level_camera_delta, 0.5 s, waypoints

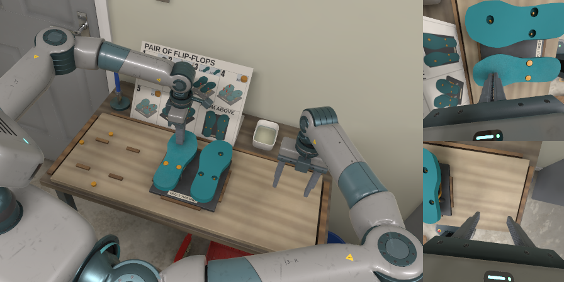R 300 810 595, 0 100 0, 95 0 -31, 80. L -31 870 811, 0 100 0, -21 0 -98, 3. Base. Camera 978, 6 73 68, 100 -9 0

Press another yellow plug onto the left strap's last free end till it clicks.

R501502501500500500500 L478474489500500500503 B500500500
